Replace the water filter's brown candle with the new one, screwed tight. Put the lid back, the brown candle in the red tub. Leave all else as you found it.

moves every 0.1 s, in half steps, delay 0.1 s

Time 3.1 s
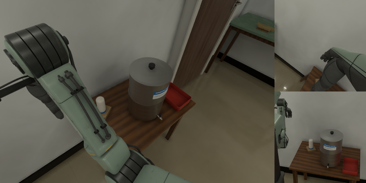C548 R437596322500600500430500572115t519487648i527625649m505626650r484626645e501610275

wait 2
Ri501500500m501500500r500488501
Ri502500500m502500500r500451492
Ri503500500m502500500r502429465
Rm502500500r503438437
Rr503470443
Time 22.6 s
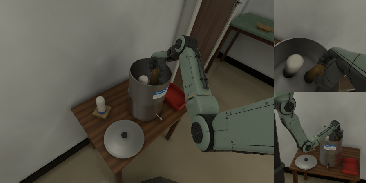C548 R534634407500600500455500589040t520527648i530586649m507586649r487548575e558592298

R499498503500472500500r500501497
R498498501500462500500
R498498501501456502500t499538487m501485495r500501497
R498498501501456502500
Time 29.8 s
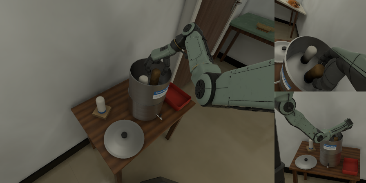C548 R534634408500600500402501518056t519518649i531593650m508594650r487549577e562578324

R499500498500578500500
R499500498502574499500
R500502500502570499500
R500502500502562499500t500504500i500496500m500496500
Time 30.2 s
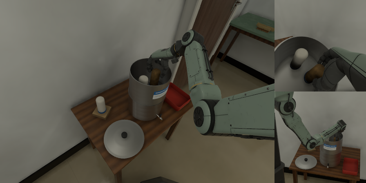C548 R534634407500600499428501569055t519519649i531593650m508593650r487549579e560588307

R500500500502552499500t500508500i500493500m500493500
R498500501502534499500t500511500i500490500m500490500
R498500501500516500500t500505500i500498500m500498500
R500502500500506500500t502517497i499494499m500495498r500500498
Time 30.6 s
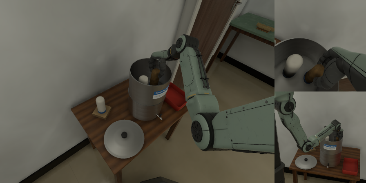C548 R534634408500600500454500589043t519524649i531586650m508586650r487549579e558592299

Rt504531491i498487496m499489495r500500496
R498502501500488500500t505538488i498483495m499484494
R498500501500468500500t505536488m499485495r500500497
R499500503500450500500t505538488i498480495m500483495r500500497
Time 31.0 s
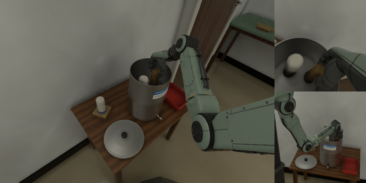C548 R534634407500600500450500587040t519527648i530586649m508586649r487549576e558592299

R499500503500436500500t504537488r500500497
R498500501500428500500r500500497
R498500501500424500500r500501497
R498500501498422501500
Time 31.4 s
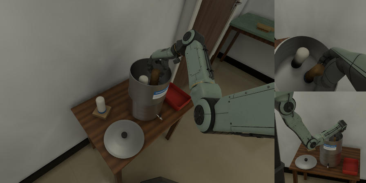C548 R534634408501600500411500546040t519527648i530586649m508585649r487549572e561586312

R498500501498422501500r500501497
R498500501498424501500
R500500500500430500500r500501497
R500500500500436500500
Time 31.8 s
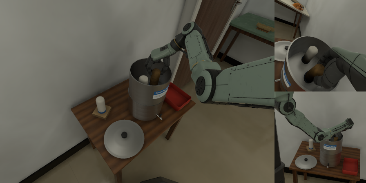C548 R534634408500600500400500497040t519527648i530586650m508585649r487550569e562576326

R500500500500442500500
R500502500500446500500
R500500500500452500500
R500500500499460498500
